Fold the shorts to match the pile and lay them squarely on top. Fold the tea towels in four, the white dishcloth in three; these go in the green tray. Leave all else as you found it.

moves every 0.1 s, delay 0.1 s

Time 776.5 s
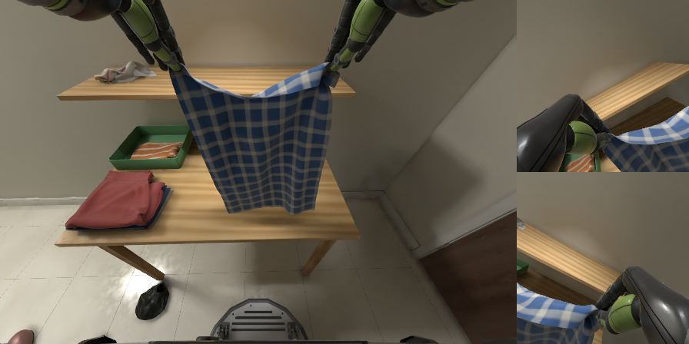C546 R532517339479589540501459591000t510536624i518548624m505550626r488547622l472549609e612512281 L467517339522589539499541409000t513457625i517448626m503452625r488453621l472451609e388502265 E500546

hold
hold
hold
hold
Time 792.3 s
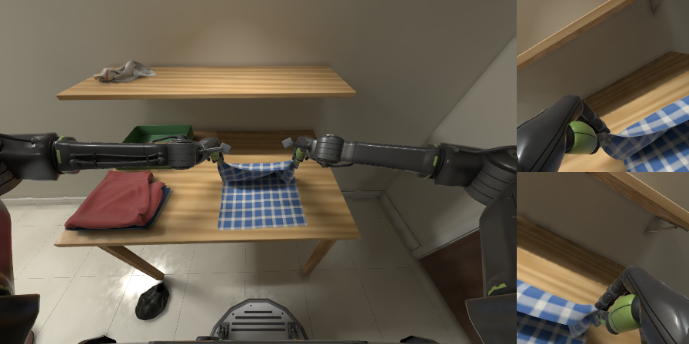C546 R537610377483596522509480597000t510536624i518548624m505549626r488547622l472549609e606551301 L467604372518595526503526403000t514457625i517448626m503452625r488453621l472451609e394541299 E500546

R501510487496500501500 L501512484496500500500
R501511487496500501500 L501512484496500500500
R501511487497500500500 L501512484497500500500
R501511487497500500500 L501512484497500500500
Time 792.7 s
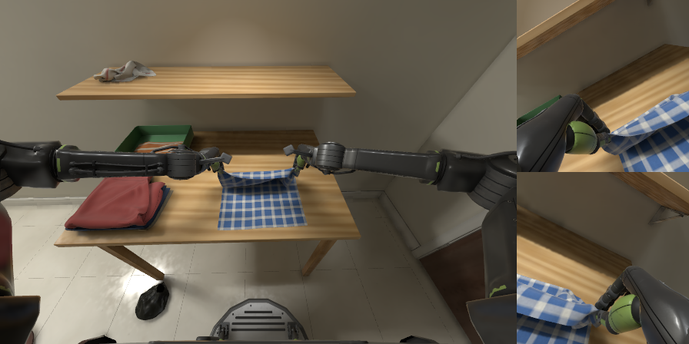C546 R538615371482597516509485598000t510536624i518548624m505549626r488547622l472549609e607552299 L467610365519596521503520402000t514457625i517448626m503452625r488453621l472451609e393544298 E500546

R501510488497500500500 L501512484497500500500
R501510488498500500500 L502512484e499503500
R501510487498500500500 L501512485498500500500
R501511487 L501511485
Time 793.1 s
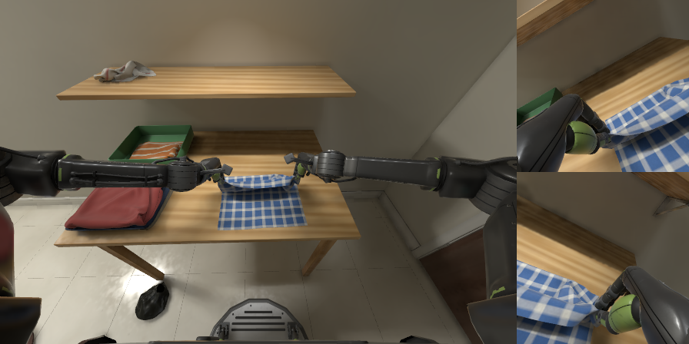C546 R538620366482598513510489599000t510536624i518548624m505549626r488547622l472549609e609555298 L468616358519597517503517401000t514457625i517448626m503452625r488453621l472451609e393546298 E500546

R501510488499500500500 L501511485498500500500
R501509488498500500500 L501511485498501500500
R501509487498500500500 L500511485498500500500
R500509488498500500500 L500511486498500500500
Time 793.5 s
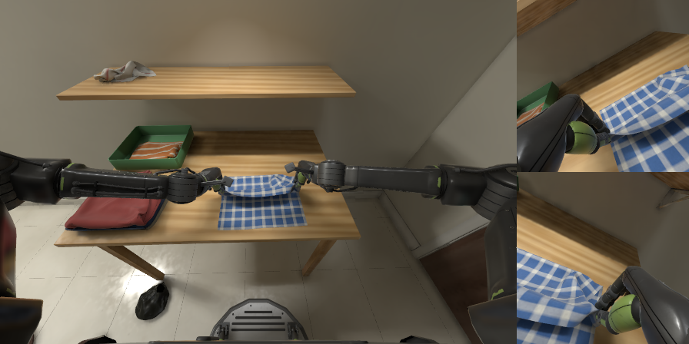C546 R539625361482598510510492599000t510536624i518548624m505549626r488547622l472549609e610557297 L468622352519597514503514401000t514457625i517448626m503452625r488453621l472451609e392549298 E500546

R500509489 L501511486
R500509489499500501500 L501510487499500500500
R501508489499500501500 L501510487498500500500
R501508489499500500500 L500509488e501502501
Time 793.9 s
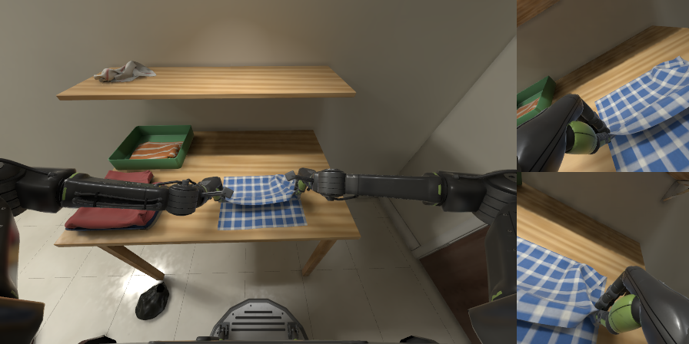C546 R539629356481598508510494599000t510536624i518548624m505549626r488547622l472549609e611559296 L468627346519597512503512401000t514457625i517448626m503452625r488453621l472451609e392553297 E500546

R500508489 L500509488e502504501
R500507490 L501508488
R500507490e501501499 L500509488
R500507489 L500509489
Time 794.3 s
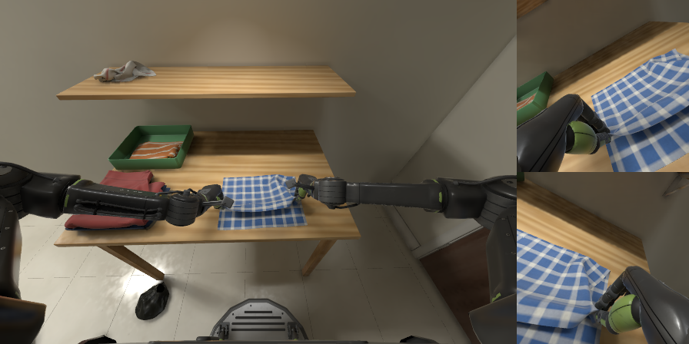C546 R539633352481598508510494599000t510536624i518548624m505549626r488547622l472549609e612561295 L469631341519598511503511401000t514457625i517448626m503452625r488453621l472451609e391555297 E500546

R500506490 L500509489
R501507490 L500508489
R500506491 L500507490
R500503494 L500504494
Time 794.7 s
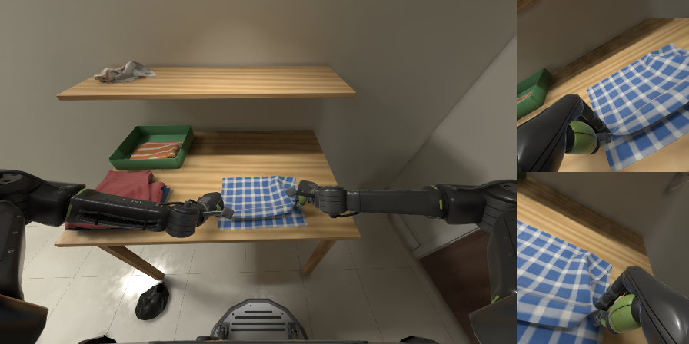C546 R539636348481598508510494599000t510536624i518548624m505549626r488547622l472549609e612563294 L469635336519598511503511401000t514457625i517448626m503452625r488453621l472451609e391559297 E500546

L500501498
R500499499
hold
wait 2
R498495500499499499500 L500495500
